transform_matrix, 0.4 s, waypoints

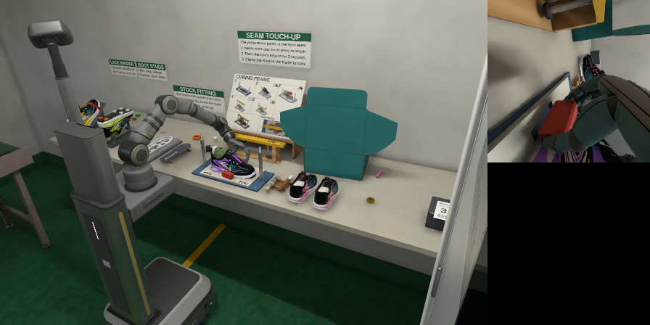R 455 -282 49, -51 -24 -83, 25 -96 12, 54, tips 13 5 105, 18 72 105, 3 72 105. Base. Camera -864 -1192 922, 73 49 -48, 53 -85 -7
matrix: 0.824 0.249 -0.509 0.455 0.143 -0.961 -0.239 -0.282 -0.549 0.124 -0.827 0.049; gripper: 0.054; thumb: 0.013 0.005 0.105; index: 0.018 0.072 0.105; middle: 0.003 0.072 0.105
base: 0.000 0.000 0.000

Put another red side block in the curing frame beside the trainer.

matrix: 0.827 0.249 -0.505 0.455 0.141 -0.960 -0.241 -0.282 -0.545 0.128 -0.829 0.037; gripper: 0.040; thumb: 0.016 0.043 0.096; index: 0.017 0.048 0.102; middle: 0.004 0.058 0.103
